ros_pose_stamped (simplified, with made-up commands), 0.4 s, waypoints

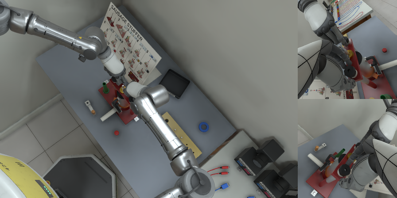R 583 11 260, 0 -2 -100, -1 100 -2, 23, tips 14 23 134, 16 78 136, 7 47 79, -11 44 71. L 606 143 258, 1 1 -100, -2 100 1, 37, tips 14 -24 134, 26 -77 135, 7 -77 135, -11 -43 71. Base. Camera 321 -219 1340, 27 15 -95, 65 -76 7
right_pose: {position: {x: 0.5830, y: 0.0107, z: 0.2599}, orientation: {x: 0.004, y: -1.000, z: 0.008, w: 0.001}}
right_gripper: {position: 0.0229}
right_thumb: {thumb_x: 0.0141, thumb_y: 0.0234, thumb_z: 0.1341}
right_index: {index_x: 0.0162, index_y: 0.0781, index_z: 0.1356}
right_middle: {middle_x: 0.0070, middle_y: 0.0471, middle_z: 0.0793}
right_ring: {ring_x: -0.0107, ring_y: 0.0437, ring_z: 0.0712}
left_pose: {position: {x: 0.6061, y: 0.1429, z: 0.2577}, orientation: {x: -0.008, y: 1.000, z: 0.004, w: 0.004}}
left_gripper: {position: 0.0374}
left_thumb: {thumb_x: 0.0141, thumb_y: -0.0235, thumb_z: 0.1344}
left_index: {index_x: 0.0261, index_y: -0.0771, index_z: 0.1351}
left_middle: {middle_x: 0.0065, middle_y: -0.0771, middle_z: 0.1353}
left_ring: {ring_x: -0.0108, ring_y: -0.0433, ring_z: 0.0714}
base: {forward: 0.0000, left: 0.0000, turn_left: 0.000}

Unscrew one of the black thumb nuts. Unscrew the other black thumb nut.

right_pose: {position: {x: 0.5815, y: 0.0121, z: 0.2597}, orientation: {x: -0.401, y: -0.916, z: 0.003, w: 0.001}}
right_gripper: {position: 0.0230}
right_thumb: {thumb_x: 0.0141, thumb_y: 0.0233, thumb_z: 0.1341}
right_index: {index_x: 0.0160, index_y: 0.0784, index_z: 0.1356}
right_middle: {middle_x: 0.0070, middle_y: 0.0471, middle_z: 0.0801}
right_ring: {ring_x: -0.0107, ring_y: 0.0437, ring_z: 0.0713}
left_pose: {position: {x: 0.6042, y: 0.1410, z: 0.2588}, orientation: {x: 0.402, y: 0.916, z: 0.002, w: 0.002}}
left_gripper: {position: 0.0375}
left_thumb: {thumb_x: 0.0143, thumb_y: -0.0236, thumb_z: 0.1340}
left_index: {index_x: 0.0260, index_y: -0.0775, index_z: 0.1351}
left_ring: {ring_x: -0.0108, ring_y: -0.0433, ring_z: 0.0715}
base: {forward: 0.0001, left: 0.0000, turn_left: 0.000}
